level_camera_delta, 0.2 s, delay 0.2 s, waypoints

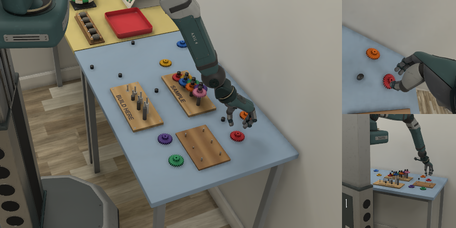R 289 1035 1110, 0 100 0, 100 0 -1, 30, tips 15 24 125, 24 69 125, 6 69 125. Base. Camera 1096, 4 67 74, 100 -6 0

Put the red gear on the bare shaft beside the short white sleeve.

R504508494500500499501t500500500i500500500m500500500 B500500500
